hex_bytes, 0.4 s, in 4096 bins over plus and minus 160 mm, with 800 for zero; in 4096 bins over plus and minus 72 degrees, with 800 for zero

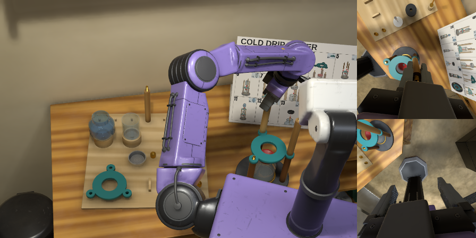R 443 969 778, 0 100 0, 96 0 -28, 94. L 280 1095 1061, -22 97 15, 56 0 83, 19. Base. Camera 1377, 2 74 67, 100 -2 0

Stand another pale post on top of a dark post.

800800800800800800000800800800800800800A40800800800
